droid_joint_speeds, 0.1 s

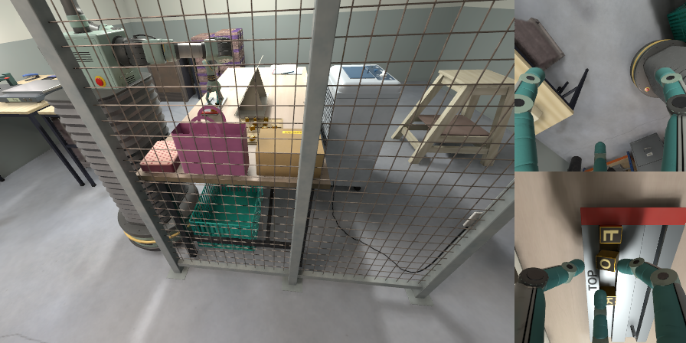R joints 85 67 -110 109 -123 80 139, 415 -384 48, 0 0 -100, 46 89 0, 47, tips 0 -31 147, 28 16 147, -27 16 146. L joints 92 -15 76 97 -46 -131 55, 467 414 270, 0 0 -100, 0 -100 0, 142, tips 0 82 147, 71 -41 147, -71 -41 147. Torso joints 356. Base. Camera -906 -906 579, 76 16 -63, 17 -98 -5

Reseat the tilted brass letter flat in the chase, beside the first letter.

[-0.05, 0.01, -0.01, 0.18, -0.11, -0.01, 0.20, 0.67, 0.000, 0.000, 0.000, 0.000, 0.000, 0.000, 0.000, 0.000, 0.000, 0.00, 0.00, 0.00, 0.00, 0.00, 0.00, 0.00, 0.00, 0.000, 0.000, 0.000, 0.000, 0.000, 0.000, 0.000, 0.000, 0.000, 0.000, 0.000, 0.000, 0.00]
